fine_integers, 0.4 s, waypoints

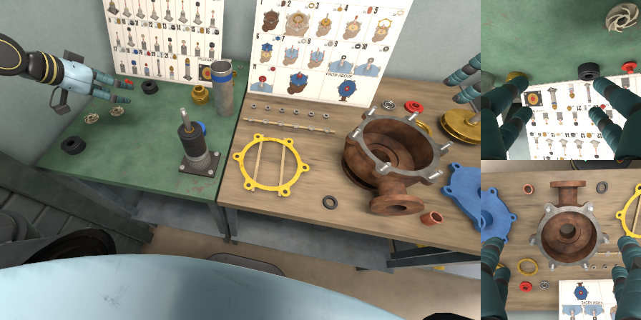R 402 -299 1120, 0 0 -100, 0 100 0, 112, tips 19 -66 131, 19 66 131, -19 66 131, -19 -66 131. L 486 440 944, 62 -22 -75, 32 95 -1, 64, tips 18 40 131, 19 -40 131, -19 -40 131, -19 40 131. Base. Camera 119 15 1290, 52 11 -85, 21 -98 0
40207,-29879,112028,0,-31403,-2,11170,1858,-6587,13115,1857,6572,13120,-1857,6572,13121,-1857,-6571,13121,48614,43999,94387,3938,23925,-1632,6438,1829,4019,13126,1857,-4040,13146,-1857,-3976,13084,-1857,3977,13125,0,0,0

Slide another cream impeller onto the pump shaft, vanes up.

40217,-29872,112023,1,-31393,-7,11170,1858,-6583,13116,1857,6567,13123,-1857,6567,13123,-1857,-6567,13123,51676,52316,87796,-41,24116,-15,6466,1829,4006,13125,1857,-4066,13145,-1857,-3996,13085,-1857,3948,13084,-8,-6,0
